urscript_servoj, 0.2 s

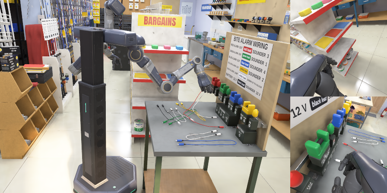R joints 50 47 -26 77 -15 -108 110, 463 -581 152, 40 -19 -89, -70 -70 -17, 8, tips 17 31 106, 18 64 108, 6 43 74, -10 41 66, -21 39 59. L joints 100 46 -77 131 55 -86 30, 375 287 181, 4 -26 -97, -98 -17 0, 72, tips 15 12 123, 15 -106 124, 6 -44 74, -10 -40 66, -21 -39 59. Torso joints 628. Base. Camera -1055 -1277 661, 72 61 -33, 66 -75 5
servoj([0.8640, 0.8127, -0.4588, 1.3509, -0.2656, -1.8800, 1.9263]) # right
rq_move(234) # right
set_thumb([0.017, 0.031, 0.106]) # right
set_index([0.018, 0.064, 0.108]) # right
set_middle([0.006, 0.043, 0.074]) # right
set_ring([-0.010, 0.041, 0.066]) # right
set_little([-0.021, 0.039, 0.059]) # right
servoj([1.7488, 0.8038, -1.3490, 2.2853, 0.9584, -1.4944, 0.5152]) # left
rq_move(64) # left
set_thumb([0.015, 0.012, 0.123]) # left
set_index([0.015, -0.106, 0.124]) # left
set_middle([0.006, -0.044, 0.074]) # left
set_ring([-0.010, -0.040, 0.066]) # left
set_little([-0.021, -0.039, 0.059]) # left
set_torso([0.628])
set_base([0.000, 0.000, 0.0000])

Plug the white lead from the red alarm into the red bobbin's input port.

servoj([0.9943, 0.7376, -0.5107, 1.4288, -0.3015, -1.8019, 1.8503]) # right
rq_move(233) # right
set_thumb([0.017, 0.030, 0.106]) # right
set_index([0.018, 0.063, 0.108]) # right
set_middle([0.006, 0.044, 0.074]) # right
servoj([1.7432, 0.8085, -1.3427, 2.2856, 0.9620, -1.4972, 0.5195]) # left
set_index([0.016, -0.106, 0.124]) # left
set_little([-0.022, -0.038, 0.060]) # left
set_torso([0.627])
